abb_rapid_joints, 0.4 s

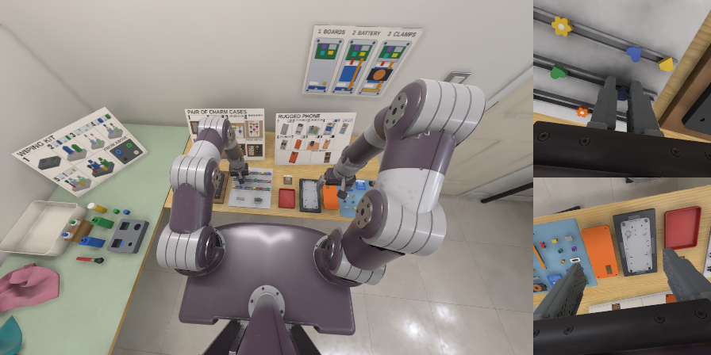R joints 11 13 29 121 0 16 -11, 336 -242 1050, 0 0 -100, 0 100 0, 94. L joints -2 65 22 77 -1 15 11, 473 172 839, 1 0 -100, -13 99 0, 17. Torso joints 853. Base. Camera 9 3 1710, 48 3 -88, 6 -100 0
T_ROB_R: MoveAbsJ [10.9,13.5,28.9,121.3,0.1,16.3,-11.0], vmax, fine, tool0;
T_ROB_R: g_MoveTo 94.0;
T_ROB_L: MoveAbsJ [-2.4,65.2,22.0,77.4,-0.8,14.7,10.9], vmax, fine, tool0;
T_ROB_L: g_MoveTo 17.2;
Set_torso [852.6];
Set_base [0.0,0.0,0.0];

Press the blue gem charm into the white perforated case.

T_ROB_L: MoveAbsJ [4.4,59.9,24.1,82.9,-0.4,12.9,1.9], vmax, fine, tool0;
T_ROB_L: g_MoveTo 0.3;
